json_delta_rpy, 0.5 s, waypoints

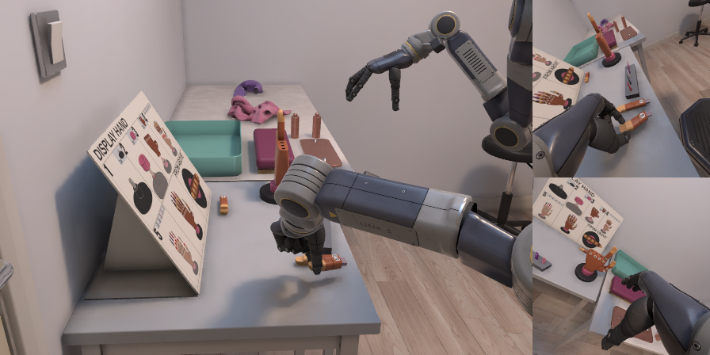R 401 -300 221, 19 5 -98, 95 25 20, 96, tips 15 -12 123, 21 106 124, 4 106 125, -13 107 122, -28 104 102. L 423 200 46, -18 -12 -98, -55 84 -1, 5, tips 15 -33 124, 16 -62 125, 7 -44 67, -9 -40 60, -21 -40 54. Base. Camera 273 883 494, 30 -87 -38, -94 -33 0

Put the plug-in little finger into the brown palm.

{"right": {"position": {"x": -0.1, "y": -0.3, "z": -0.1}, "rotation": {"roll": 0.1, "pitch": 0.0, "yaw": 0.0}}, "left": {"position": {"x": 28.5, "y": -67.3, "z": 54.3}, "rotation": {"roll": 10.4, "pitch": -17.4, "yaw": -3.7}, "grip": 0.00, "thumb": {"thumb_x": 0.8, "thumb_y": -10.8, "thumb_z": -3.3}, "index": {"index_x": 1.4, "index_y": 9.9, "index_z": -3.1}, "middle": {"middle_x": 0.0, "middle_y": -0.5, "middle_z": -4.3}, "ring": {"ring_x": -0.9, "ring_y": -1.4, "ring_z": -2.8}, "little": {"little_x": 0.0, "little_y": -1.1, "little_z": -2.2}}, "base": {"forward": 0.0, "left": 0.1, "turn_left": 0.0}}
